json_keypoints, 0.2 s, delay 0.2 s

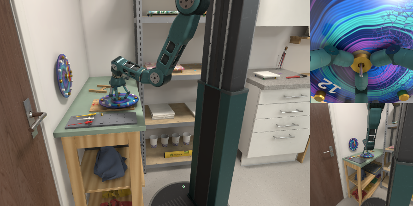R 277 -424 896, 0 1 -100, 5 100 1, 24, tips 0 -20 137, 19 11 136, -15 9 137. Base. Camera 582 684 1330, -41 -83 -38, -89 45 0
{"arm": {"points": [276.3, -425.2, 1016.0, 275.7, -446.2, 895.8, 277.8, -402.7, 896.1], "thumb": [0.0, -20.4, 136.7], "index": [19.3, 11.2, 136.1], "middle": [-15.2, 8.8, 137.0]}, "base": [0.0, 0.0, 0.000]}

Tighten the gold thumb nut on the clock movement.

{"arm": {"points": [276.6, -425.4, 1014.9, 265.8, -432.3, 894.8, 287.8, -417.3, 895.0], "thumb": [0.0, -16.7, 134.5], "index": [14.8, 8.6, 134.1], "middle": [-11.7, 6.8, 134.0]}}
